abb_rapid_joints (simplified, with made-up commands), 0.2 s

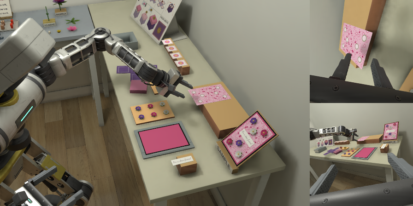R joints 6 19 37 139 -77 88 -25, 334 -200 180, 48 87 -7, 87 -49 -2, 110. L joints 104 61 -108 99 -136 66 -10, 596 397 93, 70 38 -61, -53 -29 -79, 44. Torso joints 287. Base. Camera 692 -668 929, -16 74 -65, 98 21 0
T_ROB_R: MoveAbsJ [5.9,19.1,37.2,138.7,-77.1,88.0,-25.0], v10, fine, tool0;
T_ROB_R: g_MoveTo 110.0;
T_ROB_L: MoveAbsJ [103.8,60.6,-108.2,98.6,-136.2,66.0,-9.9], v10, fine, tool0;
T_ROB_L: g_MoveTo 43.8;
Set_torso [287.0];
Set_base [0.0,0.0,0.0];

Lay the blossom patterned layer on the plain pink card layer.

T_ROB_R: MoveAbsJ [5.9,19.1,37.1,138.7,-77.2,88.0,-25.1], v10, fine, tool0;
T_ROB_L: MoveAbsJ [102.8,59.9,-108.3,96.6,-136.5,64.6,-10.1], v50, fine, tool0;
Set_base [-0.1,0.1,0.0];
